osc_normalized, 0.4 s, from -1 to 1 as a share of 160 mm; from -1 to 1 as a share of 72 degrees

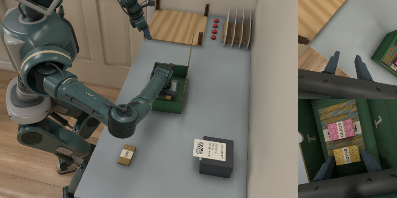R 480 -192 33, 15 30 -94, 88 -47 -1, 67. L 504 130 144, 41 -3 -91, -8 -100 0, 40. Base. Camera 148 -1061 995, 20 66 -72, 96 -29 0

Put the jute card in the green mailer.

[-0.064, -0.101, 0.364, 0.000, 0.000, 0.000, -0.22, 0.000, 0.000, 0.000, 0.000, 0.000, 0.000, 0.27, 0.000, 0.000, 0.000]
